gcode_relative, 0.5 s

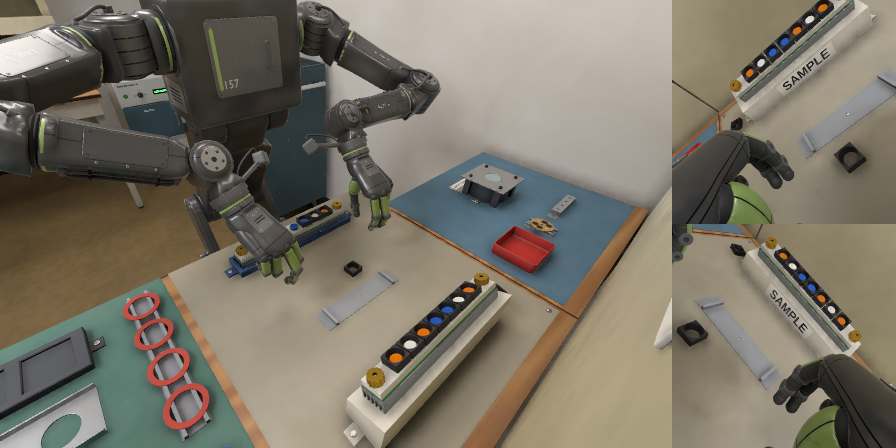R 410 -156 90, -1 1 -100, 95 33 0, 40, tips 15 19 124, 24 74 125, 6 75 125, -10 40 66, -22 39 59. L 401 82 91, -1 1 -100, -100 2 1, 41, tips 15 -19 124, 23 -74 125, 6 -75 125, -10 -40 66, -21 -39 60. Base. Camera 793 -350 520, -60 52 -61, 65 76 1

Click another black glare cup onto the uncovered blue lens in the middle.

T1 G91 G1 X17.8 Y94.8 Z-17.5 A-0.3 B-0.5 C-9.8 S40.1
T2 G91 G1 X109.7 Y42.9 Z-13.3 A0.0 B-0.3 C-5.5 S41.0
